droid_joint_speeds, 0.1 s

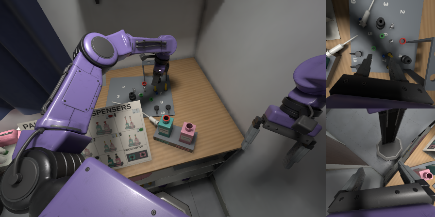R joints 162 -4 14 109 35 -96 41, 362 -146 311, -48 0 -88, 0 100 0, 94. L joints 107 25 37 55 -33 -92 -21, 621 349 148, -12 24 -96, 91 41 -1, 48. Torso joints 773. Base. Head 28 54. Camera 116 34 699, 52 27 -81, 46 -89 0

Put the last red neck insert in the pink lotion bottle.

[-0.01, -0.01, 0.00, -0.01, 0.00, 0.00, 0.01, 0.00, -0.06, 0.23, -0.01, 0.15, -0.90, 0.73, -1.63, 0.49, 0.000, 0.000, 0.000, 0.00, 0.00, 0.00]
